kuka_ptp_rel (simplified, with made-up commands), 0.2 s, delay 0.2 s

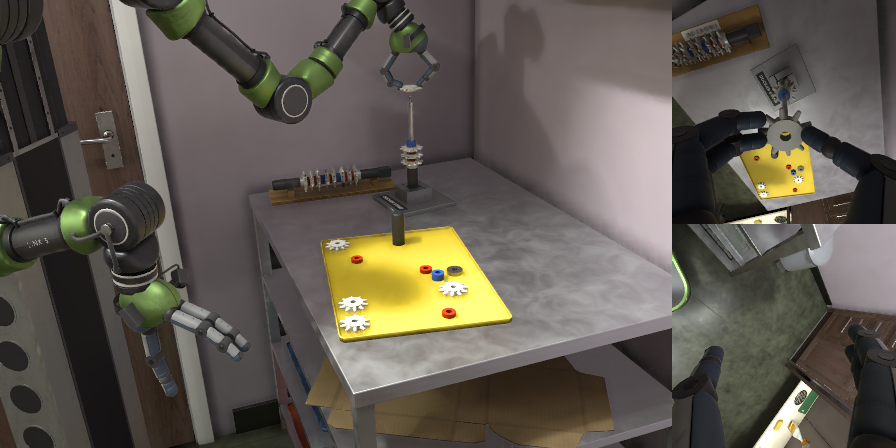R joints 4 -35 140 0 -110 1, 304 -238 904, 57 -6 -82, 82 -7 57, 126, tips 0 -75 146, 12 74 147, -12 74 147. L joints 52 38 92 30 -100 143, 486 656 1093, 0 -1 -100, 100 4 0, 32, tips 0 25 129, 12 -25 131, -12 -23 131. Torso joints 660. Base. Camera 699 -939 1435, -24 89 -39, 97 22 -7

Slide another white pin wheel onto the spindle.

R: PTP_REL {A1 -0.09, A2 0.02, A3 0.00, A4 -0.01, A5 -0.02, A6 0.09}
L: PTP_REL {A1 0.09, A2 -1.01, A3 -0.47, A4 -0.05, A5 1.24, A6 -0.80}
L: GRIP(17.0)
